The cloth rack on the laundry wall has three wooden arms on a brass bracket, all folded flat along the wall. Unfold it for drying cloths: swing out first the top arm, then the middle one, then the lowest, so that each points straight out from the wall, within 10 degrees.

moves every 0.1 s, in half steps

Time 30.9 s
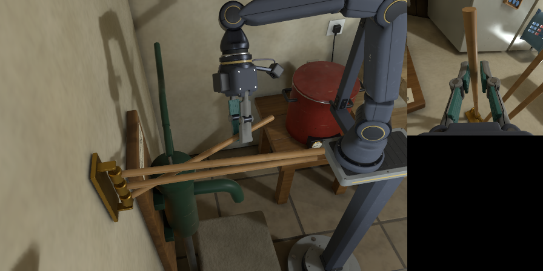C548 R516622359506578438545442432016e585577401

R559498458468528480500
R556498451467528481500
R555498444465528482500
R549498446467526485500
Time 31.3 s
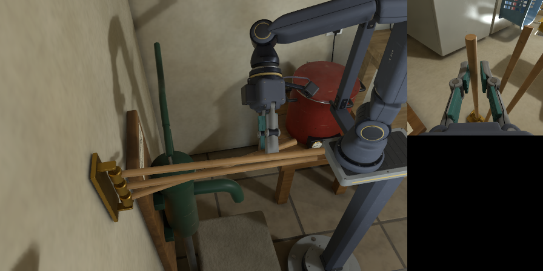C548 R528622347499559419521421443016e600575397

R539498450472522489500
R529498460476516492500e541504479
R520498468482512494500
R512498481489508497500
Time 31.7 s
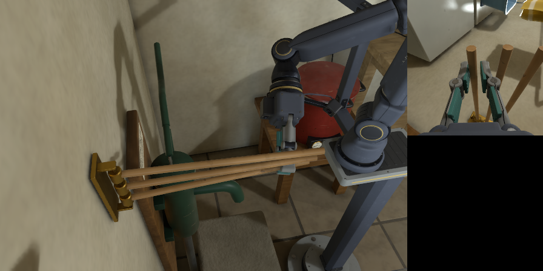C548 R534622339492545411509411454016e610576392

R506500491
hold
hold
R500498512500500500508
R501498525
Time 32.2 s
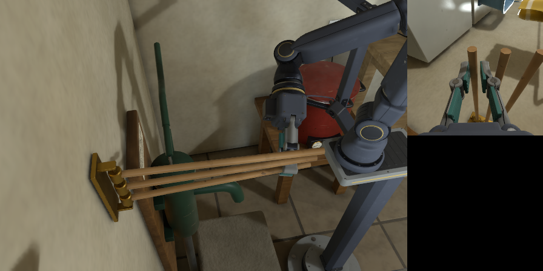C548 R534622340491544410509411456016e611576392

R502492534
R503482538500500500540
R505474549500500500540
R505468561500500500540
